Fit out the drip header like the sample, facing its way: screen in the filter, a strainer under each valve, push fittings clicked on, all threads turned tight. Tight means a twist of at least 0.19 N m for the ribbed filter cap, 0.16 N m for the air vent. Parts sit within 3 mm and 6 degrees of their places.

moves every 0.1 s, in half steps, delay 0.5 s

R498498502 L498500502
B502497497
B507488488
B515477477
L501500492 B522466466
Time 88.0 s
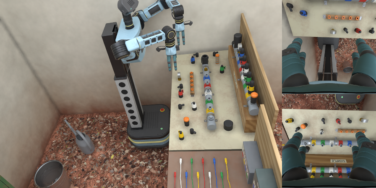C541 R504739588500600500509500600112t519434631i519566631m481566631r481434631e432683562 L526744663500600500491500400112t519566631i519434631m481434631r481566631e511701737

B527457458
R501504490 B530450452
B531447448
B531446447
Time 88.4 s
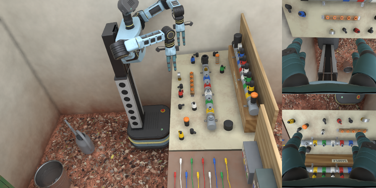C541 R503738584500600500511500599112t519434631i519566631m481566631r481434631e431683560 L527744659500600499489499401112t519566631i519434631m481434631r481566631e512701734

B530449450
B528454455
B523462462
B517472472
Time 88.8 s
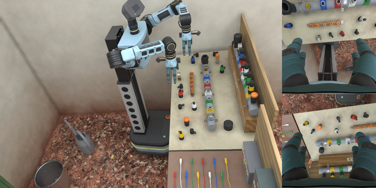C541 R501739553500600500524500597112t519434631i519566631m481566631r481434631e427683541 L534744624499600500476500403112t519566631i519434631m481434631r481566631e528701704

B511483483
hold
hold
hold
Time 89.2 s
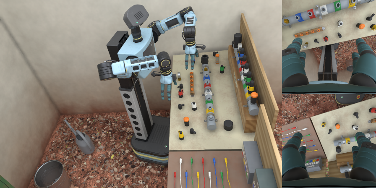C541 R492739520500600501538499593112t519434631i519566631m481566631r481434631e416683519 L535744585500600501462501407112t519566631i519434631m481434631r481566631e541701666

hold
hold
hold
hold
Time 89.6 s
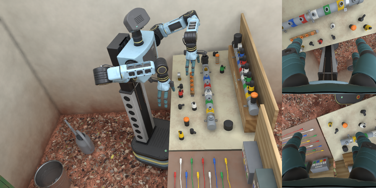C541 R488739511500600501542499591112t519434631i519566631m481566631r481434631e412682511 L534744575500600500458500409112t519566631i519434631m481434631r481566631e545701651

hold
hold
hold
hold
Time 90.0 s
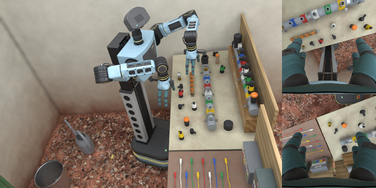C541 R489739512500600500542500591112t519434631i519566631m481566631r481434631e412683511 L534744575500600500458500409112t519566631i519434631m481434631r481566631e545701650

L512510523500492500500t500498500i500502500m500502500r500497500
L523520549500484500500t500488500i500512500m500512500r500488500
L540534579500478500500t500488500i500512500m500512500r500488500
L550542598500476500500t500489500i500511500m500511500r500489500
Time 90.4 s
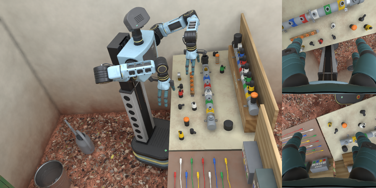C541 R489739512500600500542500591112t519434631i519566631m481566631r481434631e412683511 L534744576500600500458500409112t519566631i519434631m481434631r481566631e545701650

L557548609500476500500t500489500i500511500m500511500r500489500
L559550611500476500500t500489500i500511500m500511500r500489500
L558550613502478500500t500489500i500511500m500511500r500489500
L558552613502480500500t500489500i500511500m500511500r500489500
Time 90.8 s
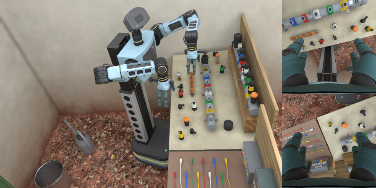C541 R489739511500600501542499591112t519434631i519566631m481566631r481434631e412683511 L537746579500600500463500407102t519559632i519440632m481440632r481559632e546702653

L558552613502480500500t500489500i500511500m500511500r500489500
L560552613500480500500t500489500i500511500m500511500r500489500e479532600
L560552613500480500500t500489500i500512500m500512500r500488500e471528598
L558552613502480500500t500495500i500511500m500511500r500489500
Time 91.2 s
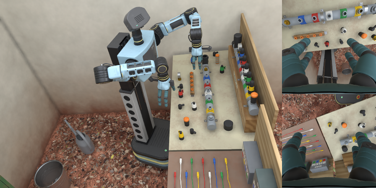C541 R489739512500600500542499591112t519434631i519566631m481566631r481434631e412683511 L546754596500600499475499403075t519545631i519453632m481453632r481546631e549707670

L558554613502480498500t500495500i500506500m500506500r500494500
L559554611502480498500t500496499i500505499m500505499r500495499
L559554611502480498500t500487496i500516495m500516495r500484495
L559552611500482498500t500499500i500501500m500501500r500499500
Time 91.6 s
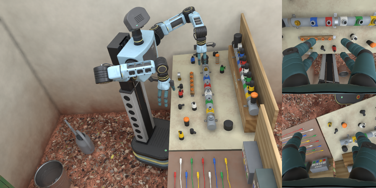C541 R489739512500600500542499591112t519434631i519566631m481566631r481434631e412683511 L556762613500600499487499401049t519532631i519466632m481466632r481534632e547713687

L559554611500482500500t500503501
L559554611500482500500
L559554611502480498500
L559556611502480498500i500499500m500499500
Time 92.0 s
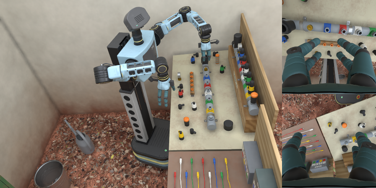C541 R489739512500600500542500591112t519434631i519566631m481566631r481434631e412683511 L565771631500600500498500400034t519524631i519475631m481474631r481525631e541718702

L559556611502480498500
L557556611502480498500
L557556611500478498500
L557558609500478498500
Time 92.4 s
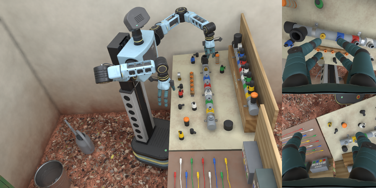C541 R489739512500600500542500591112t519434631i519566631m481566631r481434631e412683511 L575780649499600499508499400033t519525631i519476631m481476631r481524631e534722712

L557560607500478498500
L557562603502478498500e506504497
L549560590502478498500
L540554573502478498500
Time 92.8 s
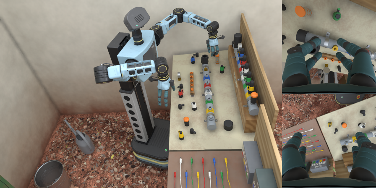C541 R489739512500600500542500591112t519434631i519566631m481566631r481434631e412683511 L585789666499600500519500402034t519525631i519475631m481475631r481525631e529725718

L525538547500484498500
hold
hold
hold
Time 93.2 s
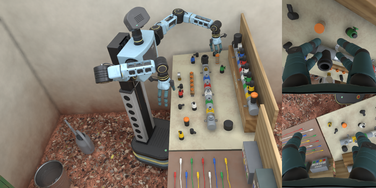C541 R489739512500600500542500591112t519434631i519566631m481566631r481434631e412683511 L594799684499600500531500405034t519525631i519475631m481475631r481525631e528727719

hold
hold
hold
hold
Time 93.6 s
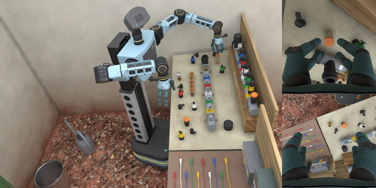C541 R489739512500600500542500591112t519434631i519566631m481566631r481434631e412682511 L598805691499600500539500408034t519525631i519475631m481475631r481525631e529728718

L496496498
hold
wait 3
L498512500t500498499i500503499m500503499r500497499
L496528500t500494499i500509498m500509498r500491498
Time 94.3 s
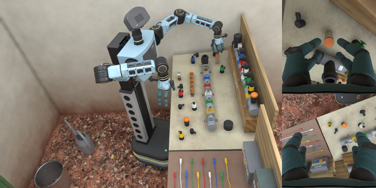C541 R489739512500600500542500591112t519434631i519566631m481566631r481434631e412682511 L598805691500600500539500408034t519525631i519475631m481475631r481525631e529728718

L496542500502500500500t500498500i500503500m500503500r500497500
L496548500t500495499i500507498m500507498r500492498
L498544500t500499500i500501500m500501500r500499500
L498536500t500495499i500507498m500507498r500492498
L498522500t500499500i500501500m500501500r500499500
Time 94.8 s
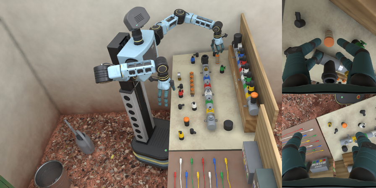C541 R489739512500600500542500591112t519434631i519566631m481566631r481434631e412682511 L598806691500600500539500408031t519524631i519476631m481476631r481524631e529728718

Lt500496499i500507498m500507498r500493498
Lt500502501i500496502m500496502r500505502
Li500495502m500495502
hold
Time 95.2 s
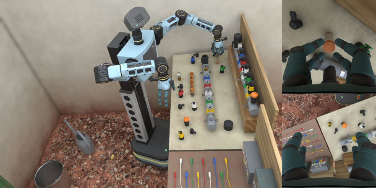C541 R489739512500600500542500591112t519434631i519566631m481566631r481434631e412682511 L598813691500600501539501408021t519520630i519482630m481482630r481518630e531730716

hold
L498500500t500496500i500504500m500504500r500495500
L498502500
Lt500495500
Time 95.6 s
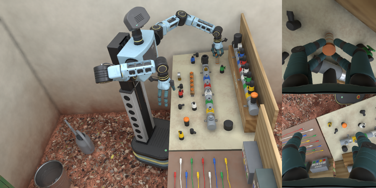C541 R489739512500600500542500591112t519434631i519566631m481566631r481434631e412682511 L598815691500600501539501408017t519518630i519485630m481485630r481515630e532730715

Lt500496500i500504500m500504500r500495500
Lt500496500i500504500m500504500r500495500
Lt500496500i500504500m500504500r500495500
Lt500496500i500504500m500504500r500495500
L498494500t500499500i500501500m500501500r500499500
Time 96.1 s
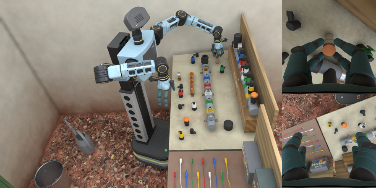C541 R489739512500600500542500591112t519434631i519566631m481566631r481434631e412682511 L598815691500600501539501408017t519517631i519483631m481483631r481516631e532731715

L498476500t500497498i500506497m500506497r500494497
L498452500t500493497i500512495m500512495r500488494
L496418500t500491496i500515493m500515493r500484492
L490390497
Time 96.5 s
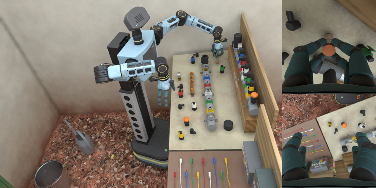C541 R489739512500600500542500591112t519434631i519566631m481566631r481434631e412682511 L598816691500600501539501408008t519512631i519487631m481487631r481511631e532731715

L477372491
L462368484
L438376473500502500500
L419390463500504500500
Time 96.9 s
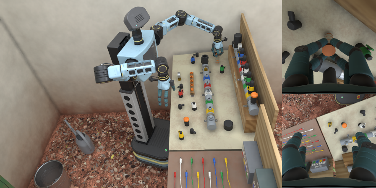C541 R489739512500600500542500591112t519434631i519566631m481566631r481434631e412682511 L598813691500600501539501408003t519509630i519490630m481490630r481508630e531730716

L398412455
L389436450500504502500
L394470454500504502500
L412500460
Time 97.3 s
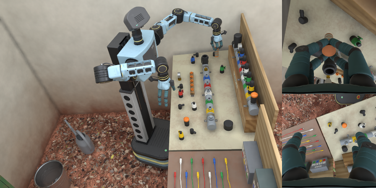C541 R489739512500600500542500591112t519434631i519566631m481566631r481434631e412682511 L595795690500600500539500408000t519508629i519492629m481492629r481507630e526727720

L440512474
L467512486500502504500
hold
hold
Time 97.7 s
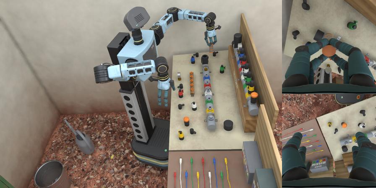C541 R489739512500600500542500591112t519434631i519566631m481566631r481434631e412682511 L582779683501600500538500407000t519508629i519492629m481492629r481507630e518725726

hold
hold
hold
hold
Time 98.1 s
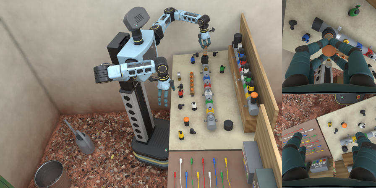C541 R489739512500600500542500591112t519434631i519566631m481566631r481434631e412682511 L571780678501600501536500407000t519508629i519492629m481492629r481507630e513726729

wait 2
L496506502498500500500
L496516502
L496530502e494508503
L498538502498500500500e498508502
L498546502e498508498
L498548502e500504498
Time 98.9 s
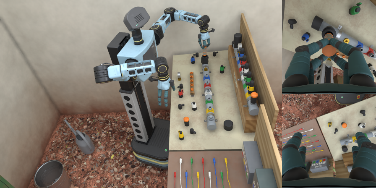C541 R489739512500600500542500591112t519434631i519566631m481566631r481434631e412682511 L570780678500600500536500407000t519508629i519492629m481492629r481507630e513726729

L498548500e502502496
L498548500e504502496
L498548500e505502494
L498546500e506504497
